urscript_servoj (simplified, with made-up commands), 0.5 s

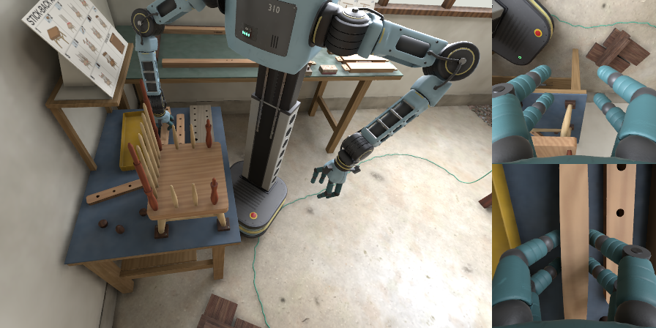R joints 43 55 -120 72 -113 39 91, 205 -455 692, -26 -23 -94, -66 75 0, 19, tips 19 -17 130, 19 18 131, -19 18 131, -19 -17 130. L joints 86 110 -146 124 -127 32 73, 198 380 864, 15 -15 -98, 71 71 0, 50, tips 19 33 131, 19 -33 131, -19 -33 131, -19 33 131. Torso joints 844. Base. Camera 807 381 1595, -56 -30 -77, -56 82 9
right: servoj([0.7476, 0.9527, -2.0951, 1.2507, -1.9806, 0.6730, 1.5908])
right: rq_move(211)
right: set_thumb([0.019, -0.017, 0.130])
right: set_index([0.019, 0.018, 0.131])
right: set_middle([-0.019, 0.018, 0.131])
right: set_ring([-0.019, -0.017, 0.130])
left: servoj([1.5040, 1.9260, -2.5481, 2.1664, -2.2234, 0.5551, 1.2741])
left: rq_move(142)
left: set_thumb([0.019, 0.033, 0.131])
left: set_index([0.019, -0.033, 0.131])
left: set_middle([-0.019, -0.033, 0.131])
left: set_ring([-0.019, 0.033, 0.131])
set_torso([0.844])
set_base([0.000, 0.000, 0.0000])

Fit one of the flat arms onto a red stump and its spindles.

right: servoj([0.8357, 1.1929, -2.1234, 1.7928, -2.3097, 0.8896, 1.9153])
right: rq_move(245)
right: set_thumb([0.019, 0.005, 0.120])
right: set_index([0.019, -0.015, 0.113])
right: set_middle([-0.019, -0.015, 0.113])
right: set_ring([-0.019, 0.014, 0.113])
left: servoj([1.5043, 1.9246, -2.5487, 2.1646, -2.2219, 0.5537, 1.2733])
set_base([0.000, 0.000, 0.0001])
